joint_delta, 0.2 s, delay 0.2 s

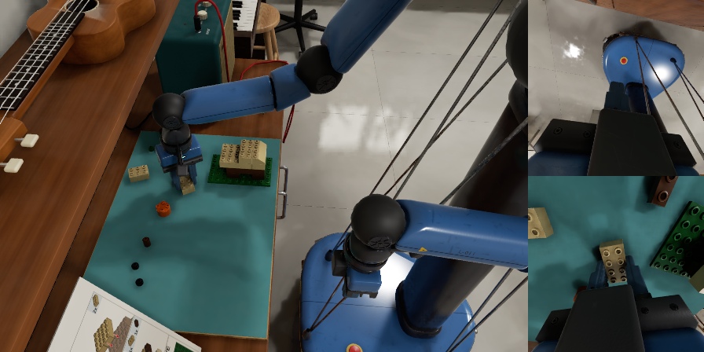R joints -15 26 59 0 -85 75, 570 -83 730, 0 0 -100, -86 -50 0, 31. L joints -1 -41 138 0 -97 1, 190 214 807, 0 0 -100, 1 -100 0, 0. Torso joints 662. Base. Camera 331 558 1510, 4 -65 -76, -100 -8 1

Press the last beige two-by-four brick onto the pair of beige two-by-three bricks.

R501495531500474494489 L500500500500500500501 B500500500
